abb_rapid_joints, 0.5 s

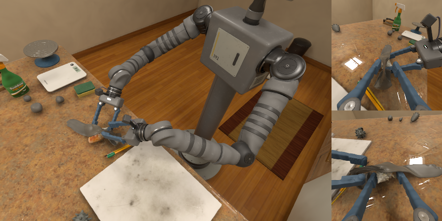R joints 49 26 -46 89 -154 66 -9, 724 -67 939, 64 45 -62, 57 -82 0, 60. L joints 47 22 -42 89 -133 55 -29, 700 -13 988, 54 -72 -43, -80 -60 0, 35. Camera 766 426 1621, -40 -50 -77, -83 55 7
T_ROB_R: MoveAbsJ [48.9,25.8,-46.3,89.4,-154.0,66.1,-9.1], vmax, fine, tool0;
T_ROB_R: g_MoveTo 59.8;
T_ROB_L: MoveAbsJ [46.9,22.1,-42.3,88.9,-133.3,55.3,-29.5], vmax, fine, tool0;
T_ROB_L: g_MoveTo 35.3;

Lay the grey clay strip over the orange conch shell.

T_ROB_R: MoveAbsJ [48.9,25.9,-46.2,89.5,-154.0,66.2,-9.1], vmax, fine, tool0;
T_ROB_R: g_MoveTo 83.0;
T_ROB_L: MoveAbsJ [49.9,27.0,-39.5,95.9,-132.8,62.5,-27.1], vmax, fine, tool0;
